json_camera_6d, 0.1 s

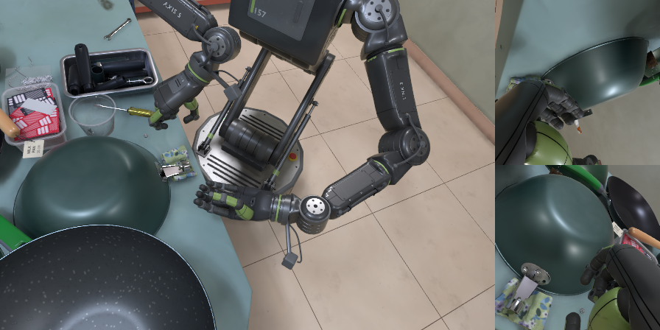R -168 -91 762, -16 52 84, -88 31 -36, 22, tips 16 21 106, 17 73 108, 6 43 74, -10 40 66, -22 39 59. L -83 68 671, -81 -36 -46, 55 -20 -81, 48, tips 15 -16 124, 21 -78 125, 4 -78 125, -12 -79 122, -28 -81 110. Camera 750, 16 -53 -83
{"right": {"position": [-0.168, -0.091, 0.762], "rotation": [0.442, 0.800, -0.405, -0.882, 0.306, -0.359], "gripper": 0.022, "thumb": [0.016, 0.021, 0.106], "index": [0.017, 0.073, 0.108], "middle": [0.006, 0.043, 0.074], "ring": [-0.010, 0.040, 0.066], "little": [-0.022, 0.039, 0.059]}, "left": {"position": [-0.083, 0.068, 0.671], "rotation": [-0.201, 0.913, -0.354, 0.545, -0.196, -0.815], "gripper": 0.048, "thumb": [0.015, -0.016, 0.124], "index": [0.021, -0.078, 0.125], "middle": [0.004, -0.078, 0.125], "ring": [-0.012, -0.079, 0.122], "little": [-0.028, -0.081, 0.110]}}

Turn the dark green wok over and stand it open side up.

{"right": {"position": [-0.161, -0.063, 0.780], "rotation": [0.428, 0.800, -0.420, -0.889, 0.290, -0.354], "gripper": 0.022, "thumb": [0.017, 0.020, 0.107], "index": [0.017, 0.073, 0.108], "middle": [0.006, 0.044, 0.075], "ring": [-0.010, 0.040, 0.066], "little": [-0.022, 0.039, 0.059]}, "left": {"position": [-0.083, 0.068, 0.670], "rotation": [-0.200, 0.913, -0.355, 0.543, -0.198, -0.816], "gripper": 0.048, "thumb": [0.015, -0.016, 0.124], "index": [0.021, -0.079, 0.125], "middle": [0.004, -0.078, 0.125], "ring": [-0.012, -0.079, 0.122], "little": [-0.028, -0.081, 0.110]}}
